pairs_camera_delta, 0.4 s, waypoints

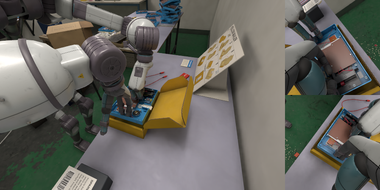R -99 93 474, -13 95 30, 34 -24 91, 119, tips 21 -12 152, 30 131 153, 6 130 154. L -9 -15 638, 15 47 87, 33 -85 41, 7, tips 24 -38 133, 26 -78 136, 8 -54 93. Base. Camera 533, -5 -72 -70

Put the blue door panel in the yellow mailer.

R: position x=+2 y=+43 z=+27 rotation rx=-1.2 ry=-0.7 rz=+0.4 grip=-11 thumb thumb_x=+0 thumb_y=+0 thumb_z=+0 index index_x=+1 index_y=+2 index_z=-2 middle middle_x=+0 middle_y=-13 middle_z=+1 | L: position x=+4 y=+36 z=+34 rotation rx=+0.1 ry=+0.0 rz=-0.2 grip=-7 thumb thumb_x=+0 thumb_y=+1 thumb_z=+0 index index_x=+2 index_y=+9 index_z=-5 middle middle_x=+0 middle_y=+0 middle_z=+0 | base forward=+0 left=+0 turn_left=+0.0
